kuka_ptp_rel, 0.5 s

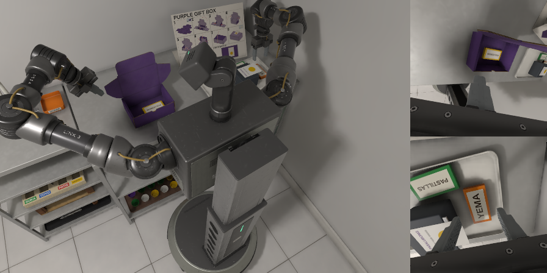R joints 113 52 -137 62 -80 26 -82, 497 -607 104, -13 1 -99, -6 -100 0, 66. L joints 119 47 -110 97 -63 38 -31, 538 257 245, -1 -50 -87, -1 -87 50, 0. Torso joints 720. Base. Camera -370 346 1091, 47 -33 -82, -54 -84 3

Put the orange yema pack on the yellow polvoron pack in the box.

R: PTP_REL {A1 -7.41, A2 -1.67, A3 1.24, A4 -3.61, A5 5.17, A6 0.03, A7 1.12}
L: PTP_REL {A1 0.10, A2 0.14, A3 0.10, A4 0.33, A5 -0.03, A6 -0.10, A7 0.20}
